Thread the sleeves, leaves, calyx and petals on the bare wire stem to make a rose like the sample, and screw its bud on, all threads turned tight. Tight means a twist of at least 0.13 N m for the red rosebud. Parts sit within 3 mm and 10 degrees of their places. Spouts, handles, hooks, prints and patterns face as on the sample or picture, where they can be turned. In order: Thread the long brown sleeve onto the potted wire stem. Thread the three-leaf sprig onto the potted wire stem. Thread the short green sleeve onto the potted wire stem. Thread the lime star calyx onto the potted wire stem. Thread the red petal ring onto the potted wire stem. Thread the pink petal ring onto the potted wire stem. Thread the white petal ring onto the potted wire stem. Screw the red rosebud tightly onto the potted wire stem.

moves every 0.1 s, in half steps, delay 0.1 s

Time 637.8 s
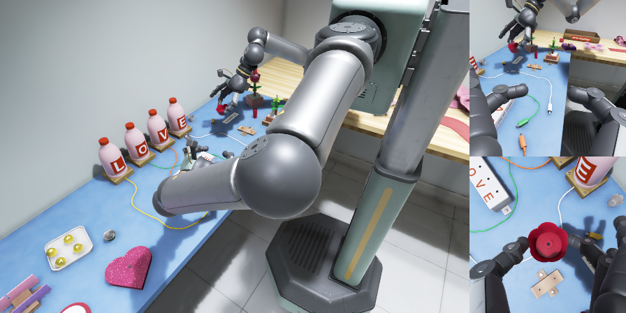C541 R484641494447582477459499591048t500466645i523586640m500532646r477587640e580614537 L480624403539514591592501461047t500533629i523404635m500469631r477397629e511556309

R579470527494462500500e566426591
R582472529492462502500e576422582
R584472532493464504500e585420574
R586472532493464504500e588434554
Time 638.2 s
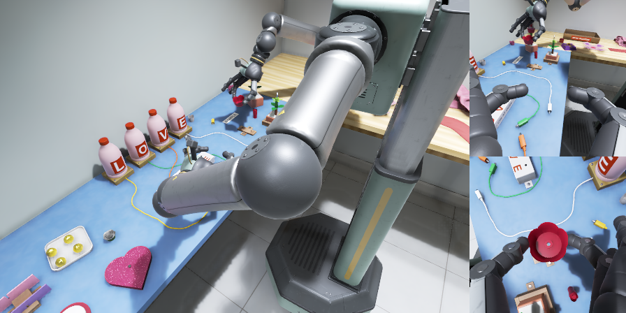C541 R501634500455580461436501577048t500466645i523586640m500532646r477587640e595598557 L480624403539514591592500461047t500533629i523404635m500469631r477397629e511556309

R591474533491464506500
R591478533489466507500
R589484535490468509500
R580488529492474508500
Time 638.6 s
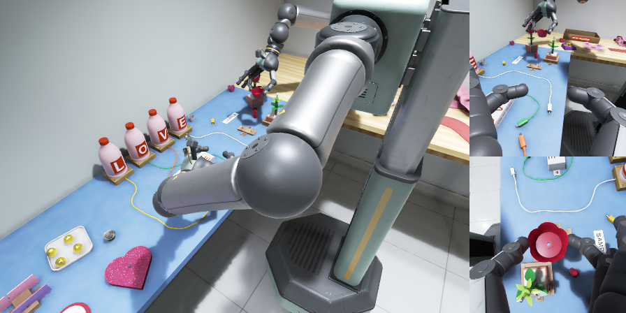C541 R520629507462575446419501559048t500466645i523586640m500532646r477587640e615587566 L480624403539514591592501461047t500533629i523404635m500469631r477397629e511556309

R557496521495482505500
R534502512497490503500
R514502505
hold
